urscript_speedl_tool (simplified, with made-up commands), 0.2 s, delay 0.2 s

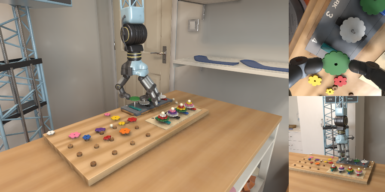R -43 292 808, 0 100 0, 97 0 -26, 43, tips 0 -36 158, 30 100 173, 0 30 160, -30 101 174. Camera 373, 0 32 95, 100 1 0

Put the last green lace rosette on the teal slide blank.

speedl(in_tool([-0.001, -0.002, 0.051, 0.00, 0.00, 0.02]), a=5)
rq_move(209)
set_thumb([0.000, 0.000, 0.000])
set_index([0.000, 0.000, 0.000])
set_middle([0.000, 0.000, 0.000])
set_ring([0.000, 0.000, 0.000])
